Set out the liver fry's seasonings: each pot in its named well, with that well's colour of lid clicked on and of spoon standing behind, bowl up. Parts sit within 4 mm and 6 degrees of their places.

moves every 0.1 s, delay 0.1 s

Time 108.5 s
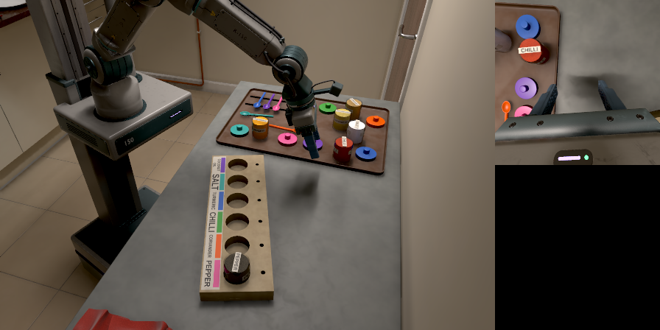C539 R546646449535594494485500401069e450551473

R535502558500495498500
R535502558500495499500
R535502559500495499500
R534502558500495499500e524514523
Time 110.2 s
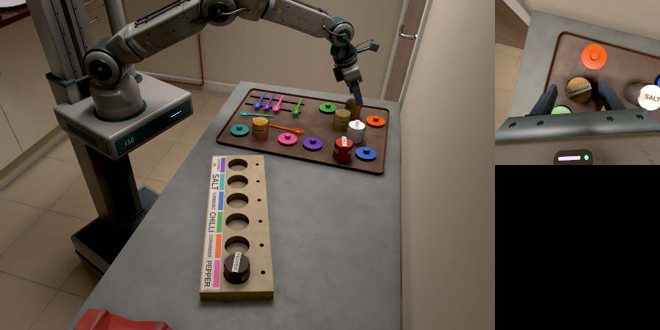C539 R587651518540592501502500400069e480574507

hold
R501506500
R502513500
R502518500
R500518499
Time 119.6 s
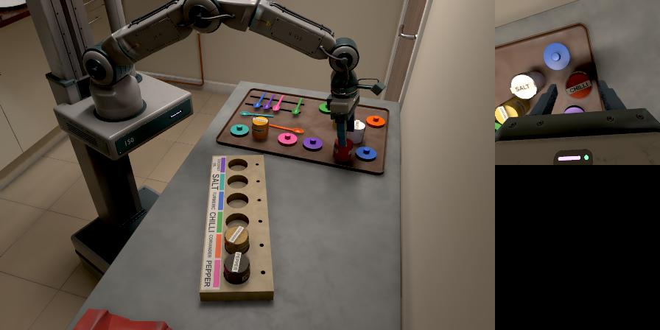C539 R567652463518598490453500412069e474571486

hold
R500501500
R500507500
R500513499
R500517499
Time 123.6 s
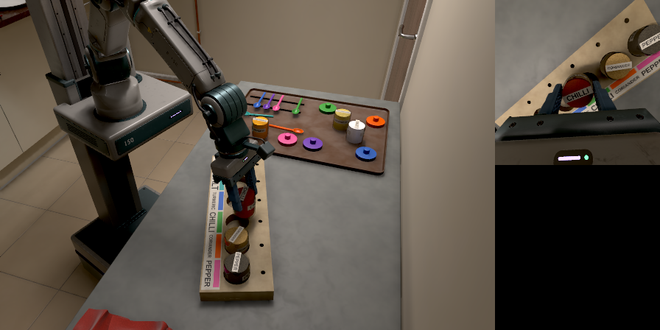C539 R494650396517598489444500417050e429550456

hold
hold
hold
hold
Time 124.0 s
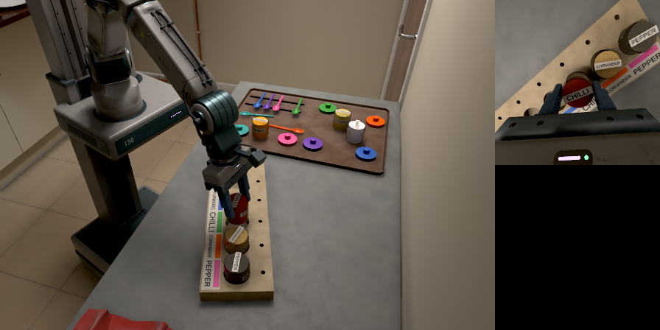C539 R493651395517598488444500417050e429550456

R500501500
R500504501
R500509501
R500513500
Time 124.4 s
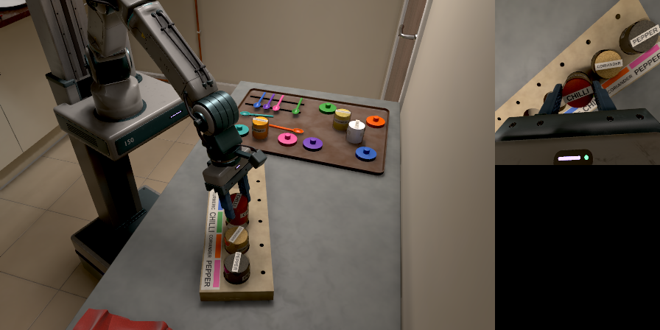C539 R493652395517598488444500417050e429551456

R500516500
R500517500
R500512501
R500506500
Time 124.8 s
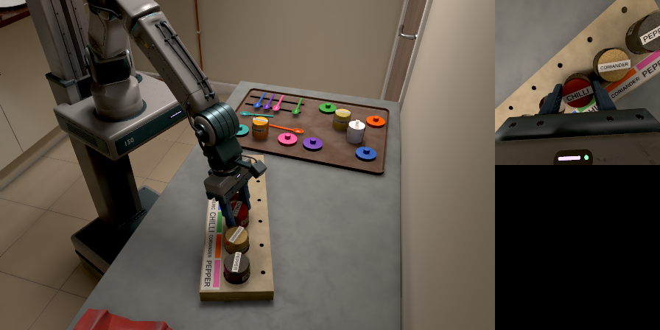C539 R493658395517598489444500417050e431553454

R499502500
hold
hold
hold
R500500500500500500510
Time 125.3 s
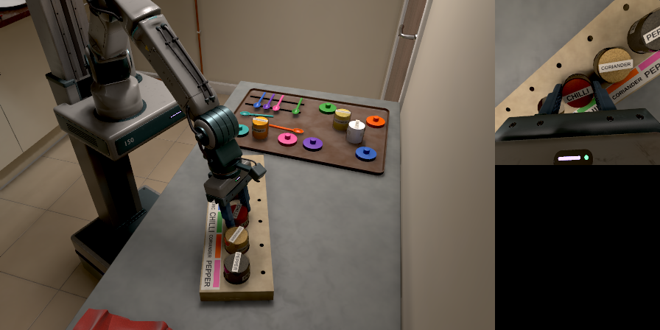C539 R493659395517598488444500417050e431553453

R500500500500500500509
hold
hold
R500495500
R500486500
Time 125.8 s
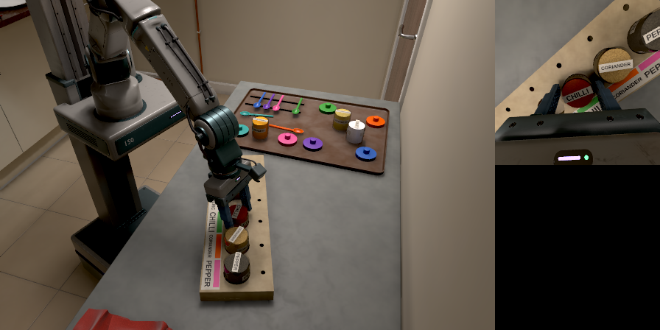C539 R493659395517598488444500417059e431553454

R501470503
R501454507
R503448517501500501510e488477521
R505454531
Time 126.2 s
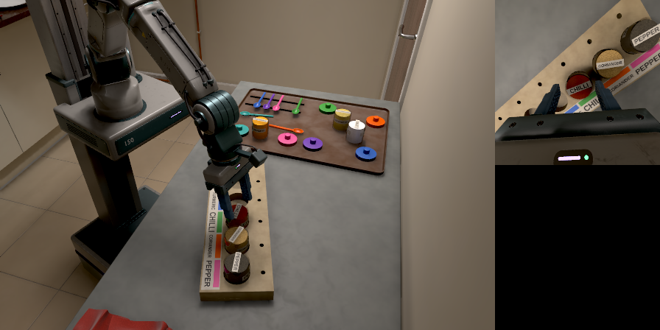C539 R493646397517598488444500417059e427546460

R508468546501500502500
R510482560501500502500
R511496567501500502500
R510506568502500502500
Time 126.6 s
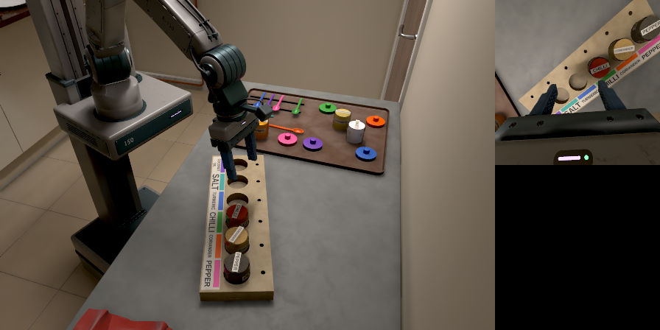C539 R496634413515598489444500417069e426539470

R510511567502500502500
R511513567502499502500
R511514567501499502500
R511514567501500502500
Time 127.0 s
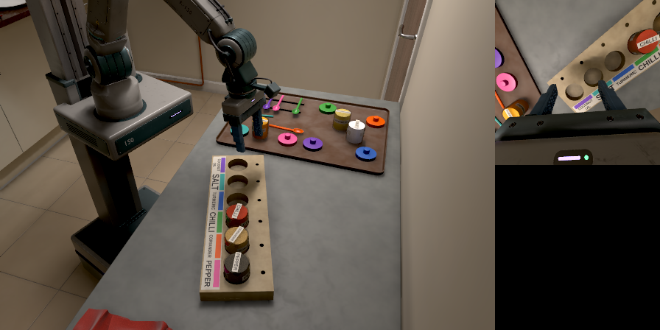C539 R501639444513599492444500417069e428533484

R510515567502500502500
R510515567502500502500
R510516565
R511516563501500501500
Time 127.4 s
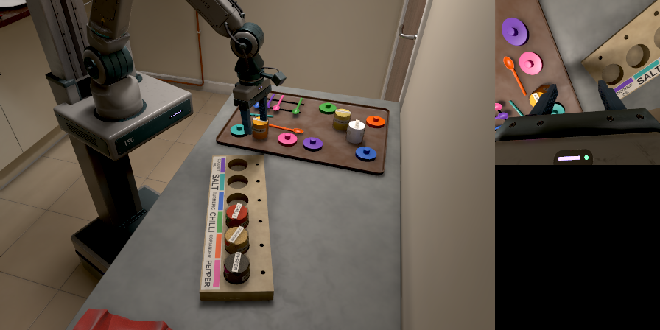C539 R506645472510599493444500417069e433533493

R508516553
R506515536501500501500
R503511519
R501505507
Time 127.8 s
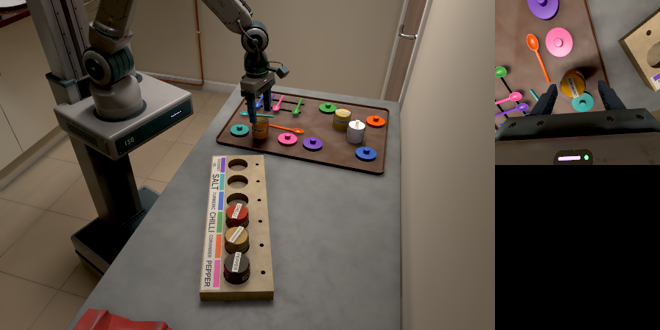C539 R509651491509599494444500417069e439534498

hold
hold
hold
hold
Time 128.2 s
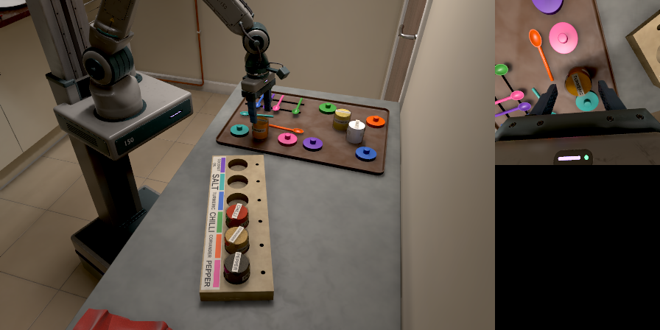C539 R509652492509599495444500417069e439534498

R500506500
R501513499
R501519499
R500518500
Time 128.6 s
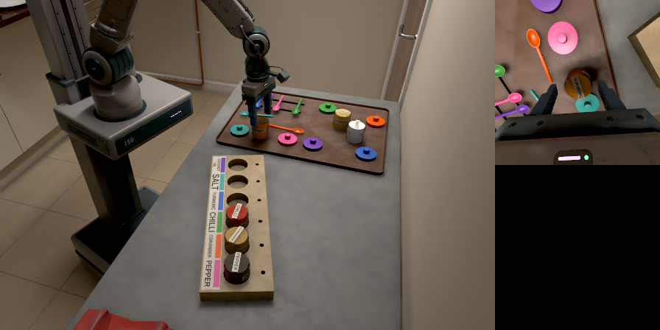C539 R509656491508600495444500417069e442536497

R499514500
R499509500
R500504500
hold
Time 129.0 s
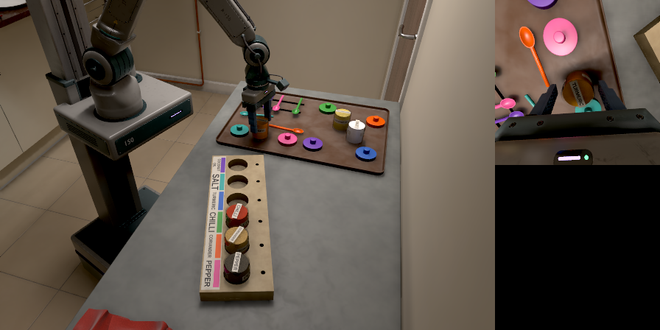C539 R509660491509599495444500417069e444538496

R500500500
R500500500500500500460
R500500500500500500460
R500500500500500500460
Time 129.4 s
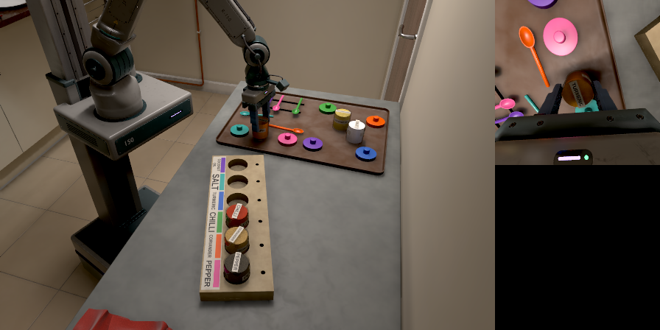C539 R509661492509599495444500417051e445538496

R500500500500500500490
R500500500500500500490
R500500500500500500490
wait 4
R499492498
R498484494
R495477478
R492477460e479493483
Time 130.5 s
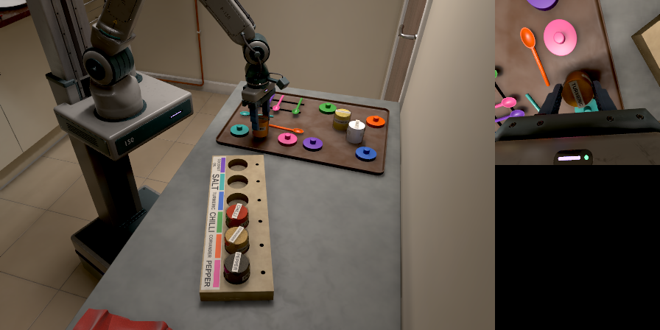C539 R509657490509599495445500417051e441536496

R490482444
R488488438
R487493437
R487496436
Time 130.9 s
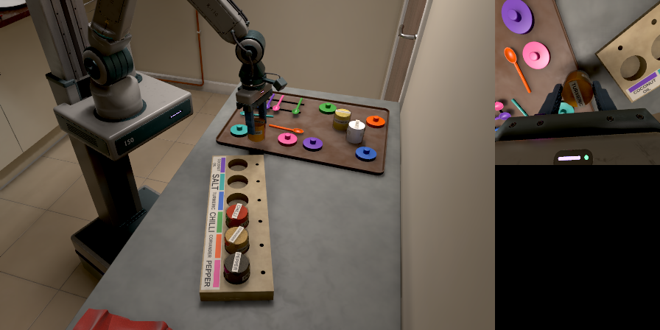C539 R504650468509600495444500417051e434535486

R487497435
R487498435
R487498436
R487499437
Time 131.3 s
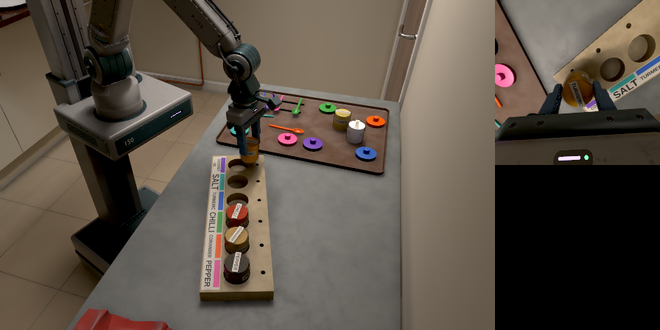C539 R499649441508600495444500417051e431538475

R488501438
R488503443
R491505457
R494505473
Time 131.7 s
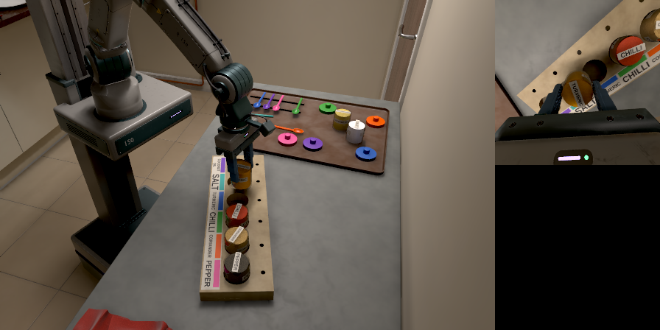C539 R494650417508600495444500417051e430544464

R498503489
R499501497
R500500500
hold
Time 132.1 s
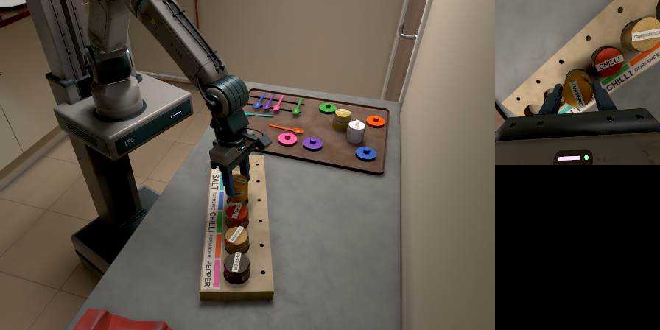C539 R492651412508599494444500417051e430546462

hold
R501501500
R500504501
R500509501
R500513500
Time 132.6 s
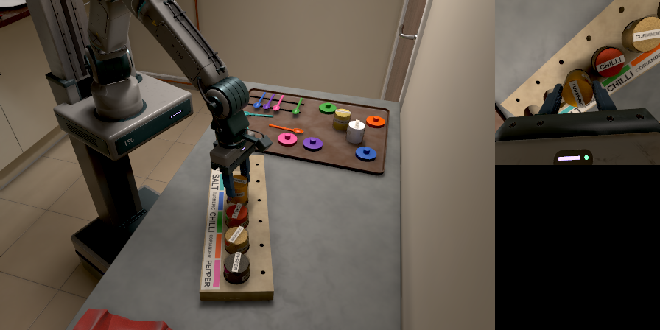C539 R493652412508599494444500417051e431546462

R500515500
R500515500
R500511500
R500507500
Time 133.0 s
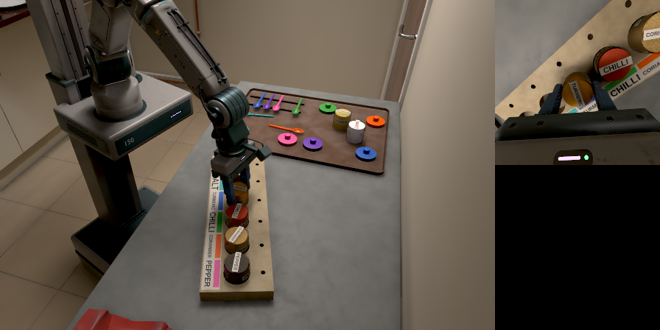C539 R493658412508599494444500417051e432548460

hold
hold
R500501501500500500510
R500501501500500500508
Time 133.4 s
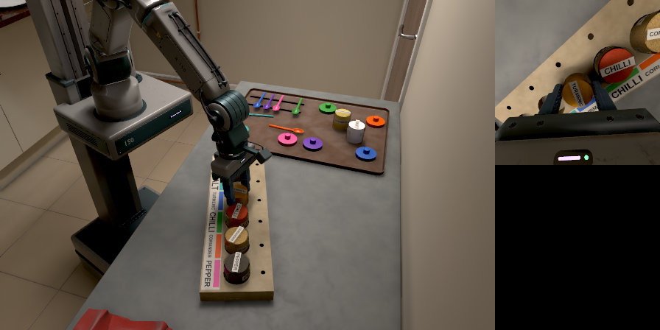C539 R493659412508599494444500417051e433549460

hold
hold
R500498500
R500490500
R500478500
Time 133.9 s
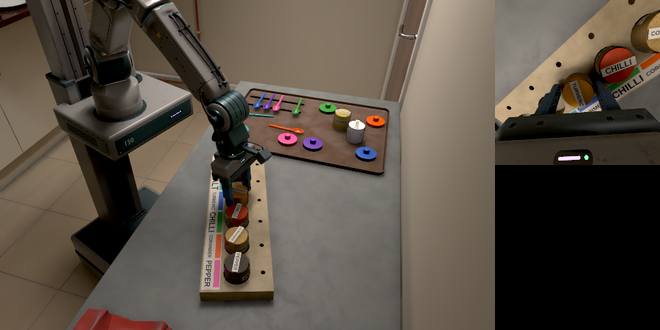C539 R493659413508599494444500417059e432548460

R502461502
R508452506500500499510
R523462518499499499500
R540480532498497498500e510496514
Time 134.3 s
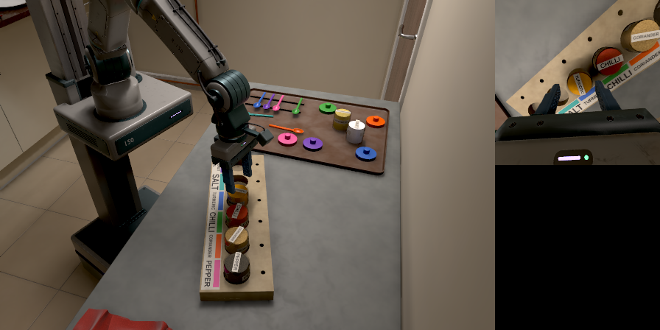C539 R494646414509599494444500417064e430544465

R551497541498496497500e519502513
R554503543498496496500e524504513
R554506544497496495500e527506514
R554506545497495495500
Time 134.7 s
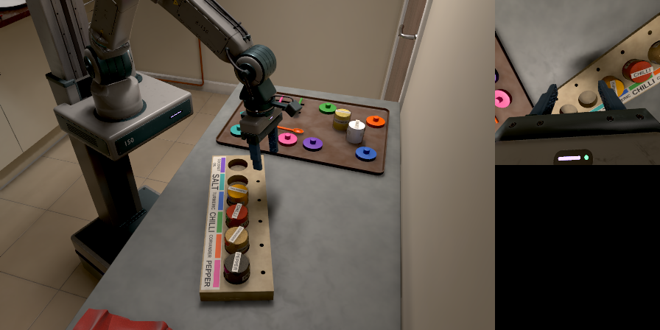C539 R515642430514599492449500414069e439544472

R554506544497495494500
R554506543497495494500
R554506544497495494500
R554506544497495494500
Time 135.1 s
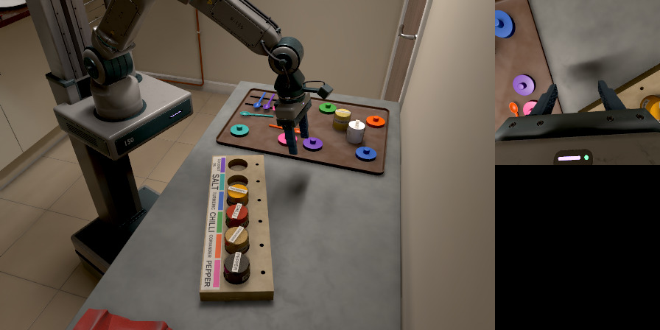C539 R535644446521597489454500411069e448547477

R554505544497495494500
R554506543498495494500
R554506544498495494500
R553506543498496495500
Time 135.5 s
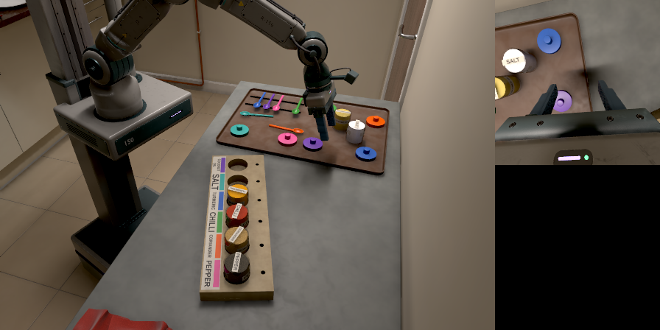C539 R560647466530594487461500408069e464557487

R551506542498497496500
R546507538499497496500
R532509526
R517510514
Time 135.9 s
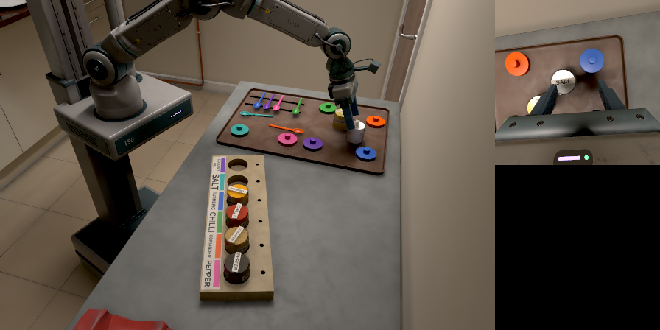C539 R579649482536592487465500406069e476569495

R506507504
R502503501
hold
hold
